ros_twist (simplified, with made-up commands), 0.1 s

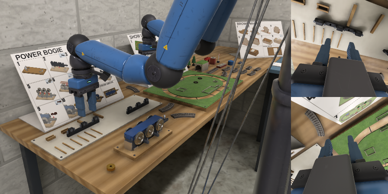R 480 -398 117, 0 0 -100, -64 -76 0, 40. L 518 104 87, -4 0 -100, -18 -98 0, 43. Base. Camera 33 772 460, 34 -86 -37, -93 -37 0

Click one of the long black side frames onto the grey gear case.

right_twist: {linear: {x: 0.000, y: 0.000, z: 0.000}, angular: {x: 0.00, y: 0.00, z: 0.00}}
right_gripper: {position: 0.040}
left_twist: {linear: {x: 0.033, y: 0.009, z: -0.084}, angular: {x: -0.02, y: -0.10, z: -0.24}}
left_gripper: {position: 0.043}
cmd_vel: {linear: {x: 0.000, y: 0.000}, angular: {z: 0.00}}
